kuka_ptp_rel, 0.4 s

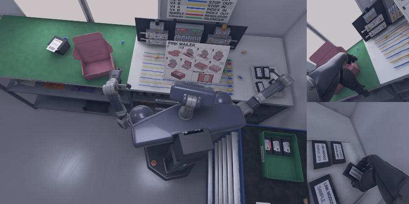R joints 89 56 -18 63 23 -80 -9, 241 -785 898, 0 0 -100, 49 -87 0, 40, tips 15 21 124, 20 77 126, 4 77 125, -13 76 121, -27 74 109. L joints 49 34 -15 122 44 -104 -13, 448 308 990, 26 -6 -96, -94 20 -26, 96, tips 14 12 123, 21 -106 124, 4 -106 125, -12 -107 122, -28 -103 103. Torso joints 520. Base. Camera -234 196 2140, 38 -6 -92, -19 -98 -1

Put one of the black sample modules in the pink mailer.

R: PTP_REL {A1 -0.88, A2 -3.97, A3 -0.85, A4 17.90, A5 -12.00, A6 -9.64, A7 17.93}
R: GRIP(25.7)
R: SET_thumb({thumb_x 0.0, thumb_y -3.8, thumb_z 1.5})
R: SET_index({index_x 0.3, index_y 1.3, index_z 0.0})
R: SET_middle({middle_x 0.0, middle_y 1.4, middle_z -0.1})
